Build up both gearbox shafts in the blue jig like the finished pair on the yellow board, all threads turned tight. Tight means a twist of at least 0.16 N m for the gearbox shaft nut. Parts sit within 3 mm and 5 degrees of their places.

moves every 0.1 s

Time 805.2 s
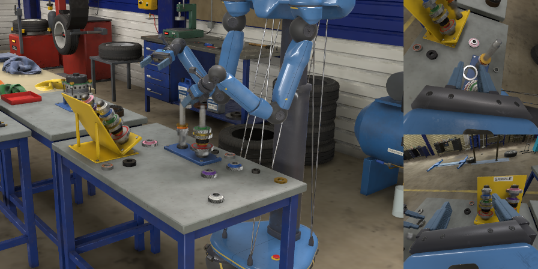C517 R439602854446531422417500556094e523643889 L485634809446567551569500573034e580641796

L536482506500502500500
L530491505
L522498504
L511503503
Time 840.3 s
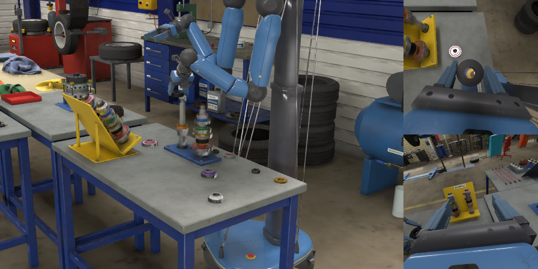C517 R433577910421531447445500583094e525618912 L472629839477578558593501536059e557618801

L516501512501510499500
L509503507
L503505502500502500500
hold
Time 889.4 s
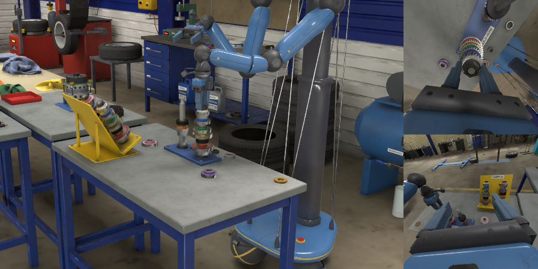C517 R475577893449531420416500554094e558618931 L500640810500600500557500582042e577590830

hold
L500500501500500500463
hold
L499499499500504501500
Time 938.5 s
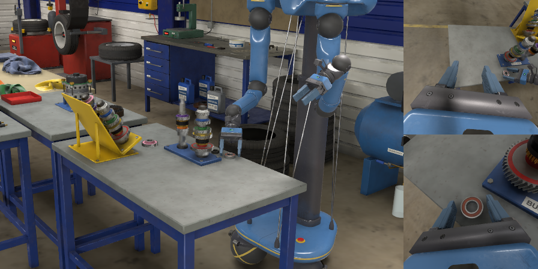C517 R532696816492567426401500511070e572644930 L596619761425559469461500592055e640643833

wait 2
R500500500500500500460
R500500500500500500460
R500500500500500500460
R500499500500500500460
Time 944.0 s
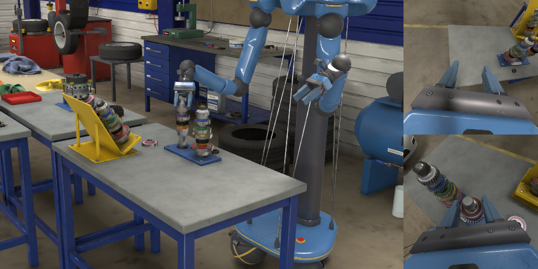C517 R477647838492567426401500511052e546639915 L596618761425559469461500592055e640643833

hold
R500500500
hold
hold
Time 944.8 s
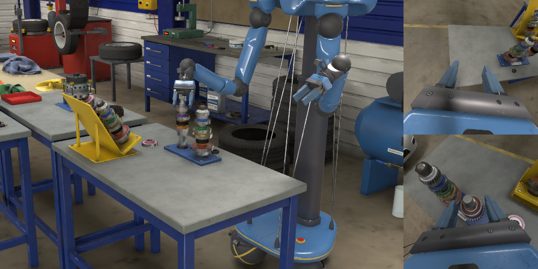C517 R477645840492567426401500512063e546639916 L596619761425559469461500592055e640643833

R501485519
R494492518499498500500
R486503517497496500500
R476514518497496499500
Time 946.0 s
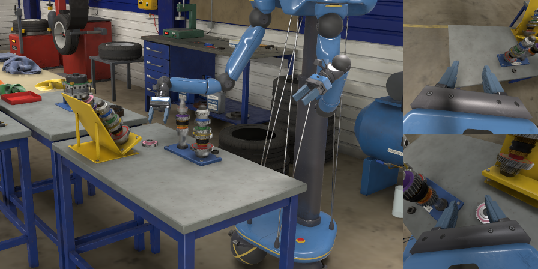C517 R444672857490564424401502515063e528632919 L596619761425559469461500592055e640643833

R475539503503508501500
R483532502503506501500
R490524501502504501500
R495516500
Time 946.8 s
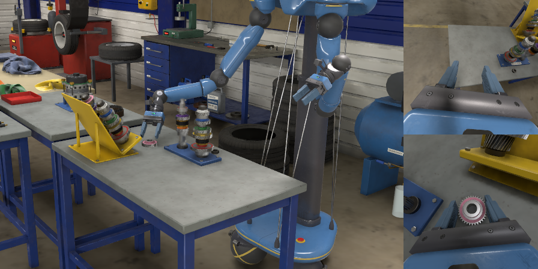C517 R436689858482567428403500524063e521628917 L596619761425559469461500592055e640643833

hold
R501506500
R502511500
R502510500
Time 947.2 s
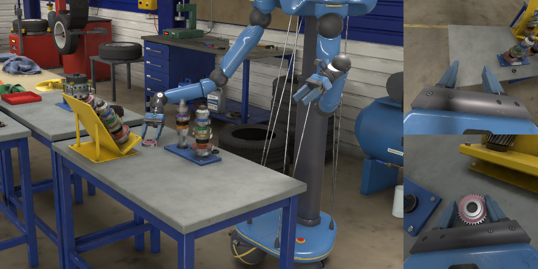C517 R436692858482567428403500524063e521627917 L596619761425559469461500592055e640643833

R501506500
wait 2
R500499500500500500460
R500500500500500500460
R500500500500500500460
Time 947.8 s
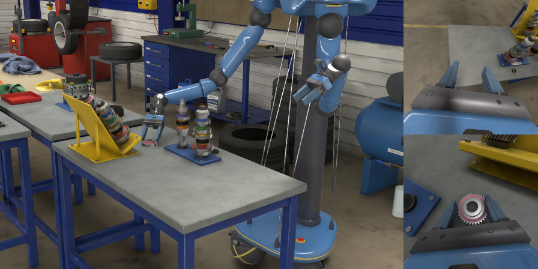C517 R436693858482567428403500524063e521627917 L596619761425559469461500592055e640643833

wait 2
R500499500500500500460
R500500500500500500490
R500500500500500500490
R500500500500500500490
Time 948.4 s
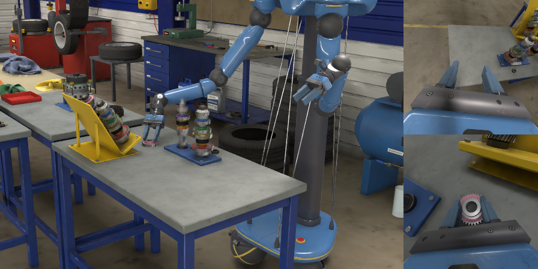C517 R436693858482567428403500524043e520627917 L596619761425559469461500592055e640643833

hold
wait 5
R500492500
R501483499
R502472497499499501500
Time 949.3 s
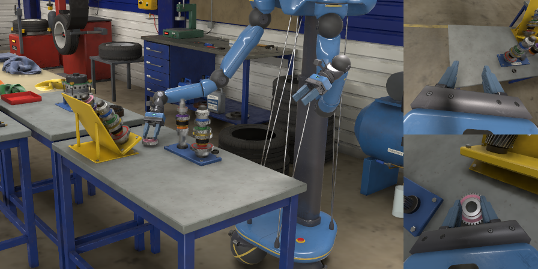C517 R437689858482567428403500524043e522628917 L595619761425559469461500592055e640643833

R506464496499497500500
R509456493499496500500
R512453491500496500500
R514451490500497501500
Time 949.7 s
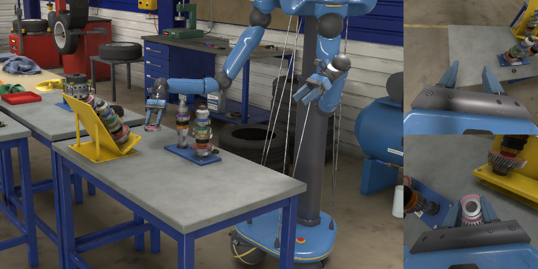C517 R441671855486568428402500519043e526631917 L596619761425559469461500592055e640643833

R516451489499497501500
R518452488499498500500
R518452489
R519453489499501500500
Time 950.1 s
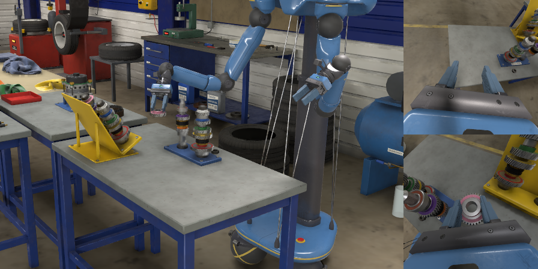C517 R447653851487567427402500518043e529632916 L596619761425559469461500592055e640643833

R521453488
R523455487499502500500
R525457486
R529462486499502500500
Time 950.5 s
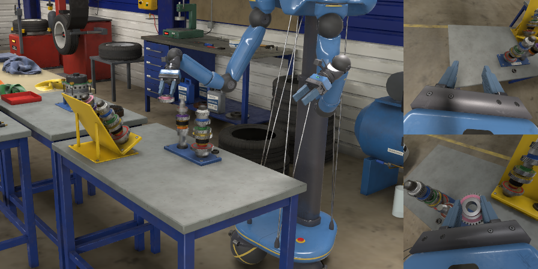C517 R457634845485567427402500520043e532633913 L596619761425559469461500592055e640643833

R532467486499503500500
R533478487
R532488488500501500500
R527497490500501500500
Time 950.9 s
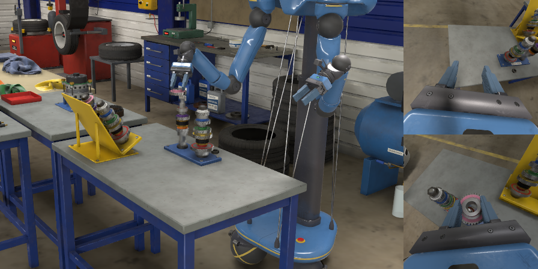C517 R473625839482567428403500524043e537635911 L596619761425559469461500592055e640643833

R519502493
R510504497
R503504500
R500502500
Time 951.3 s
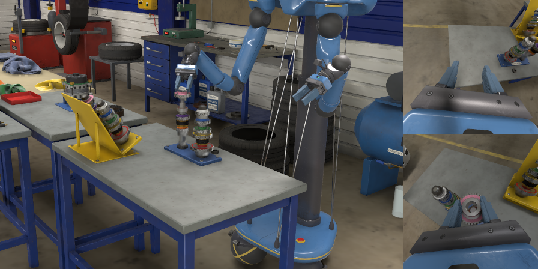C517 R476627838482567428403500524043e541637911 L596619761425559469461500592055e640643833

hold
hold
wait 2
R501503502
R501509502
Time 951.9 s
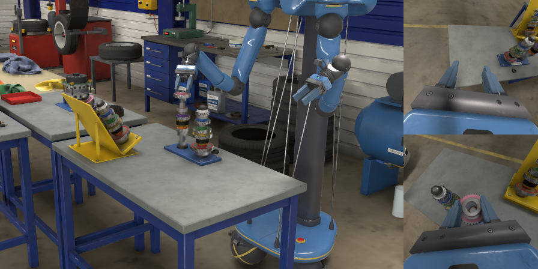C517 R476628838482567428403500524043e542637912 L596619761425559469461500592055e640643833

R501512502
R501512501
R500512501
R501513501
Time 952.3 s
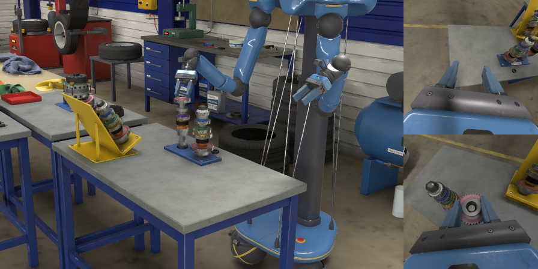C517 R476634838482567428403500524043e545638913 L596619761425559469461500592055e640643833

R501512501
R500512501500501501500
R500509500
R500506500500500500512
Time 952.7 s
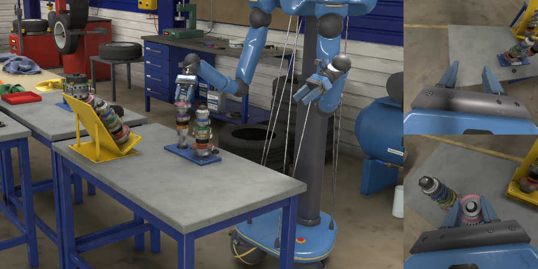C517 R476640838481567428403500525044e548639915 L596619761425559469461500592055e640643833

R500502500
hold
hold
hold
hold
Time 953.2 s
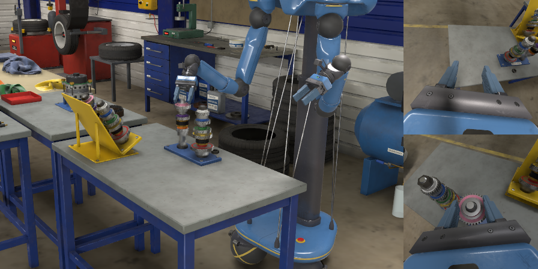C517 R476640838482567428403500525056e548639915 L596619761425559469461500592055e640643833

R502495506 L495503504500503499495
R503489512 L488507508500507497500
R504485518 L482512514499511495500
R505482522 L477516518498515494500
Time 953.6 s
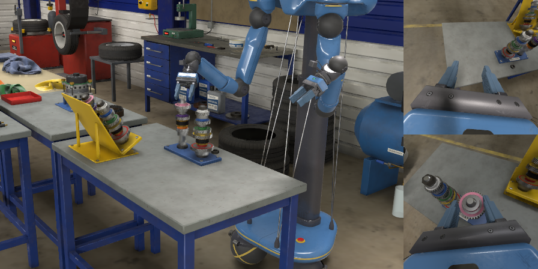C517 R477636842482567428403500525056e548640916 L591622764425562476471502596051e640643834

R504483529499501500500 L471521522498519493500
R503485535498503500500 L467524526497522492500
R502486542498504500500 L466525528496523492500
R502486546499505500500 L466524529496524493500
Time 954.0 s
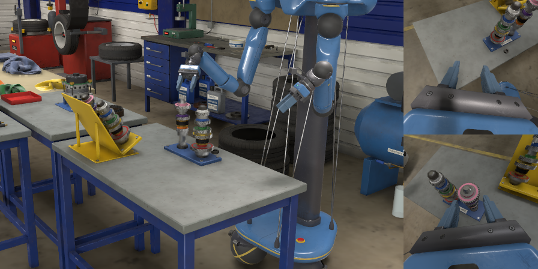C517 R479629858479565427404500528056e550641921 L577632775428570496502508600050e637643835

R502487547499506500500 L466524529496524493500
R502487548498508500500 L466525528495525493500
R501488548498509501500 L467526529494525493500
R501489547498509501500 L467525529494524493500
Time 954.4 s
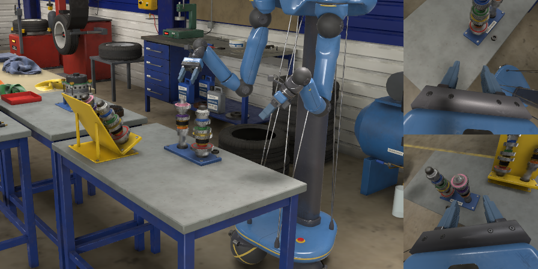C517 R479623879470563428408500539056e554642927 L562644787439578516540513591050e633642834

R501490544498510501500 L468524529494524494500
R500491539497510501500 L468524529493525494500
R500493530498508501500 L469524529492525494500
R500495522499506501500 L469525530491525494500
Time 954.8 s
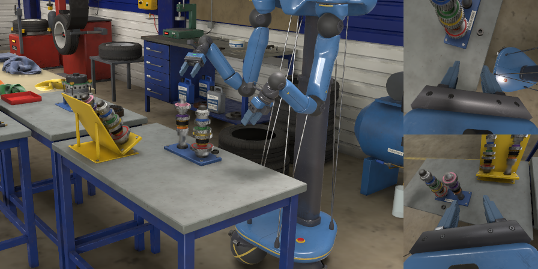C517 R480619896459560431414501551056e558643930 L547655800456586527572516567050e626641832

R500497514499504501500 L469525529491525495500
R500498508 L470525529491525495500
L471525529490525495500
L472525529488525495500
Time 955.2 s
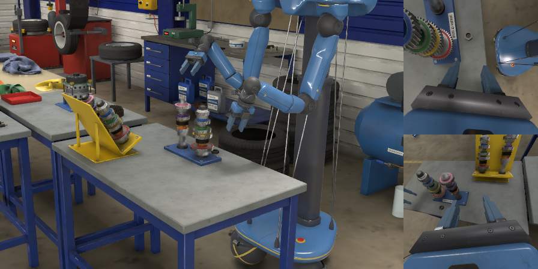C517 R480618900456559432416500554056e559643931 L534666813474593528593516532050e615639832

L473525529487527496500
L474526529487528496500
L476526527487528496500
L479526525487528496500
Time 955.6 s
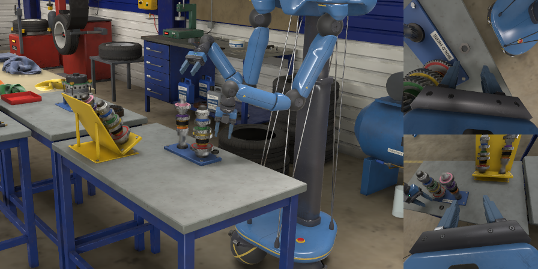C517 R480619900456559432416500554056e559643931 L522678825491598516599511488050e603635836

L484524520488526497500
L488522516490523497500
L492519511492516498500
L495515506495510499500
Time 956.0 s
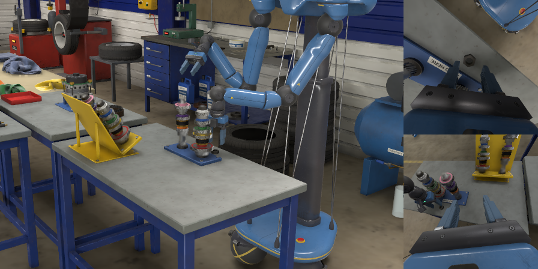C517 R479619900456559432416500554056e559643931 L516688833499600502589501455050e596632841

L499511502498505499500
L500506500
L500503500
hold
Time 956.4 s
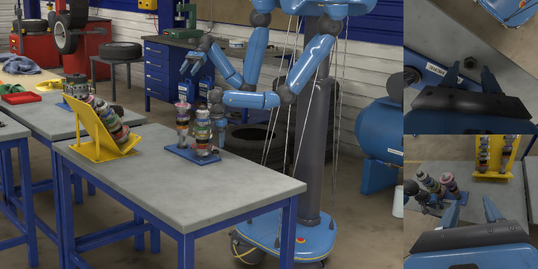C517 R480619900456559432416500554056e559643931 L516692833500600500587500451050e595631841

hold
L500499500
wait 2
L499506499500497500500
L498512499500496500500
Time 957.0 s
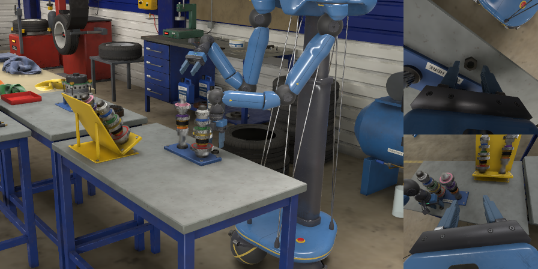C517 R480618900456559432416500554056e559643931 L516692833500600500587500451050e595631841

L499515499500497500500
L500514500
L500510500
L500505500
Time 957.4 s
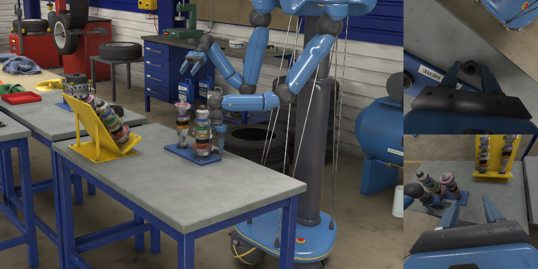C517 R479619900456559432416500554056e559643931 L515698833500600500589500455050e594631841

L500502500
hold
hold
L500500500500500501460
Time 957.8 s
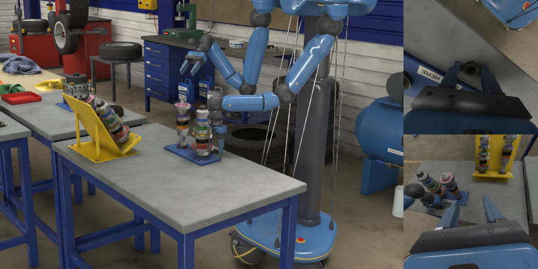C517 R480618900456559432416500554056e559643931 L515699833500600500589500455050e594631841

L501500500500500501460
L501500500500500500460
hold
L499499500500500500460
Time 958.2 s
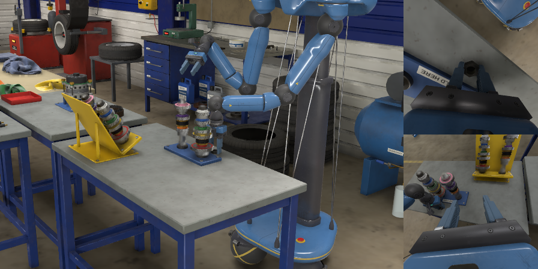C517 R480618900456559432416500554056e559643931 L515699833500600500589500455031e594631841

L500499500500500500468
hold
hold
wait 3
L500492500
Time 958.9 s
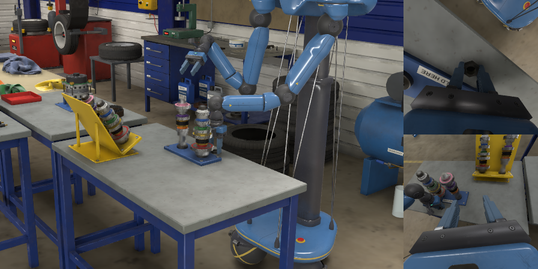C517 R480618900456559432416500554056e559643931 L515699833500600500589500455031e594631841

L499483500500499500500
L495473501500495500500
L491465501500491499500
L486458501500487499500
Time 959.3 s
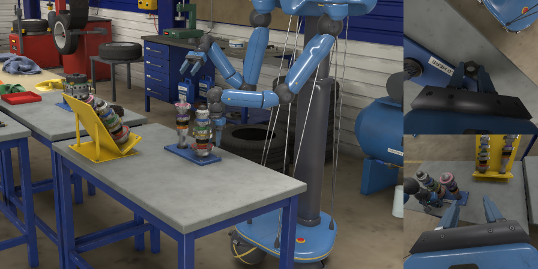C517 R480618900456559432416500554056e559643931 L513688833500600500592500461031e593630841

R500500501 L482454500499484500500
L480453498499483500500
L481455496500482500500
L481460493500482500500
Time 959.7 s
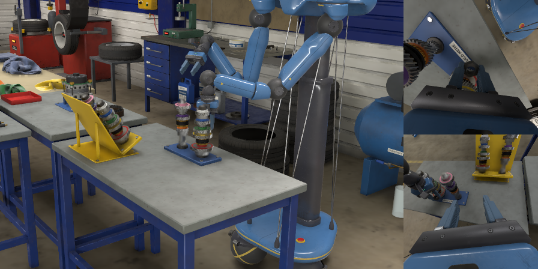C517 R479619900456559432416500554056e559643931 L505668832500600499599500486031e583623840

L481463491500482501500
L480465491501482501500
L480466491501482500500
L477463492500482500500
